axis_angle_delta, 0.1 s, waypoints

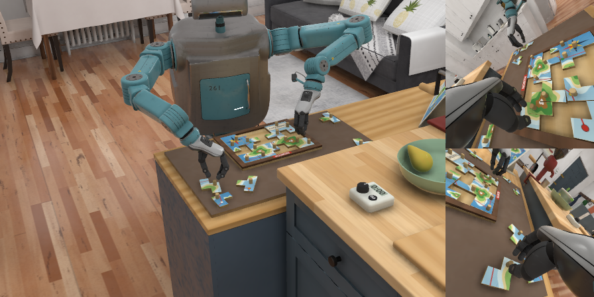R 690 -150 61, 0 0 -100, 34 94 0, 18, tips 15 30 125, 23 63 125, 6 63 125. L 508 203 73, 0 1 -100, -79 61 0, 18, tips 15 -30 124, 24 -63 125, 6 -63 125. Base. Camera 2191 -370 968, -87 15 -48, 20 98 -6

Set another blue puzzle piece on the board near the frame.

right position: 0.1 0.1 -0.1; rotation: 0.30 0.10 -0.95 0.8; gripper: 1.8; thumb: 0.0 -0.1 0.0; index: 0.0 0.0 0.0; middle: 0.0 0.0 0.0
left position: -2.1 -5.5 -0.4; rotation: -0.31 0.04 -0.95 1.6; gripper: 1.8; thumb: 0.0 0.0 0.0; index: -0.1 -0.1 0.0; middle: 0.0 -0.1 0.0
base: 0.0 0.0 0.0
